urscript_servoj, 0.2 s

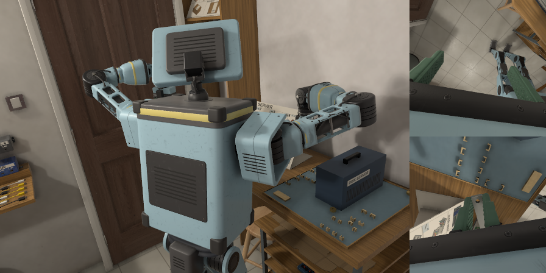R joints 111 43 -101 98 -83 86 -44, 478 -231 205, 0 0 -100, -99 -12 0, 17. L joints 13 118 11 119 121 -88 31, 312 410 348, 0 0 -100, 0 -100 0, 110. Torso joints 508. Base. Camera -767 -585 791, 75 54 -39, 55 -83 -12
servoj([1.9331, 0.7545, -1.7673, 1.7052, -1.4409, 1.4932, -0.7594]) # right
rq_move(215) # right
servoj([0.2216, 2.0537, 0.1918, 2.0786, 2.1070, -1.5366, 0.5339]) # left
rq_move(0) # left
set_torso([0.508])
set_base([0.000, 0.000, 0.0000])

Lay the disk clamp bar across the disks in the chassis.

servoj([1.9199, 0.6285, -1.7504, 1.6704, -1.4377, 1.4842, -0.5774]) # right
rq_move(255) # right
servoj([0.2259, 2.0519, 0.1905, 2.0792, 2.1071, -1.5382, 0.5339]) # left
set_base([0.000, 0.000, -0.0001])
